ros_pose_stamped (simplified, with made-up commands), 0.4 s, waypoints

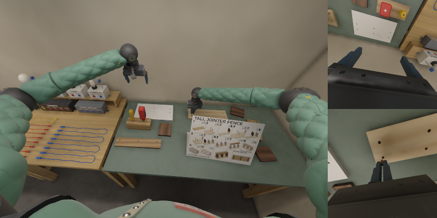R 844 -191 70, 0 0 -100, 0 -100 0, 6. L 802 219 394, 26 0 -97, 0 100 0, 110. Base. Camera 147 6 859, 67 4 -74, 7 -100 0
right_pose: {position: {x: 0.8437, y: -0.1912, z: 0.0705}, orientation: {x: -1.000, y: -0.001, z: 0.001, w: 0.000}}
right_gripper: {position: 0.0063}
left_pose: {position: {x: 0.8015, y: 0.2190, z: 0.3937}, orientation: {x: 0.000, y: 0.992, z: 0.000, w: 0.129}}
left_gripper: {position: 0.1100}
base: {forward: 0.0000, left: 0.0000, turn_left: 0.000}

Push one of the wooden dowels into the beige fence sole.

right_pose: {position: {x: 0.8439, y: -0.1929, z: 0.0672}, orientation: {x: -1.000, y: -0.001, z: 0.002, w: -0.002}}
right_gripper: {position: 0.0000}
left_pose: {position: {x: 0.8017, y: 0.2187, z: 0.3936}, orientation: {x: 0.000, y: 0.992, z: 0.000, w: 0.126}}
base: {forward: 0.0003, left: 0.0001, turn_left: 0.000}
